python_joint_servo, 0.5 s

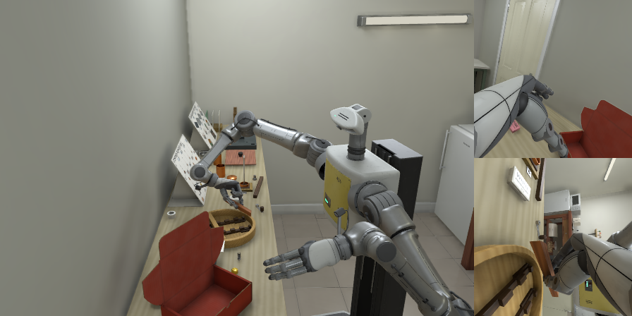R joints 93 67 -122 86 -35 102 -26, 450 -287 91, -37 60 -71, -88 -47 6, 7, tips 16 34 133, 17 65 135, 7 48 68, -11 47 60. L joints -11 62 51 130 -112 63 -107, 479 433 308, 70 -51 -50, -69 -67 -28, 104, tips 9 10 133, 25 -112 135, 6 -113 135, -11 -113 131. Torso joints 675. Base. Camera 752 1268 948, -18 -91 -37, -98 20 -2
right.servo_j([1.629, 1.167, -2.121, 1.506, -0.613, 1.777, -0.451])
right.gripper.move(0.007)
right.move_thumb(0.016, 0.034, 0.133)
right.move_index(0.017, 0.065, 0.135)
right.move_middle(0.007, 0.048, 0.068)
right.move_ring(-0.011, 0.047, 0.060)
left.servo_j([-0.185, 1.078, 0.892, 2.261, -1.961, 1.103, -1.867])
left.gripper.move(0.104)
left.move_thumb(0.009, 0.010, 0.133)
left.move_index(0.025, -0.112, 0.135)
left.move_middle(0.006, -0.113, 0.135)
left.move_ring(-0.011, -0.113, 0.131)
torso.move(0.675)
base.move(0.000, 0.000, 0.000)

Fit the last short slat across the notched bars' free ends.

right.servo_j([1.585, 1.252, -2.096, 1.671, -0.467, 1.505, -0.234])
right.gripper.move(0.000)
right.move_thumb(0.017, 0.048, 0.129)
right.move_index(0.019, 0.053, 0.132)
right.move_ring(-0.011, 0.046, 0.061)
left.servo_j([-0.184, 1.080, 0.892, 2.260, -1.961, 1.103, -1.867])
